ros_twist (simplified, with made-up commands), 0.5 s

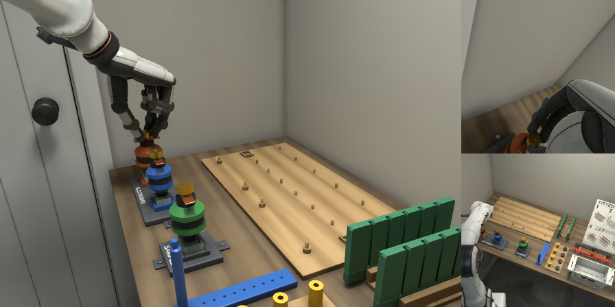R 563 56 983, 4 8 -100, 100 8 4, 13, tips 21 52 174, 34 88 178, 8 84 175, -14 60 80, -31 59 72. Camera 155 -610 1228, 65 66 -38, 69 -72 -5

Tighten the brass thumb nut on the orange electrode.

twist: {linear: {x: -0.001, y: 0.005, z: 0.000}, angular: {x: 0.00, y: 0.00, z: -0.60}}
gripper: {position: 0.000}
thumb: {thumb_x: 0.001, thumb_y: -0.003, thumb_z: 0.001}
index: {index_x: 0.000, index_y: 0.000, index_z: 0.000}
middle: {middle_x: 0.000, middle_y: 0.000, middle_z: 0.000}
ring: {ring_x: 0.000, ring_y: 0.000, ring_z: 0.000}
little: {little_x: 0.000, little_y: 0.000, little_z: 0.000}
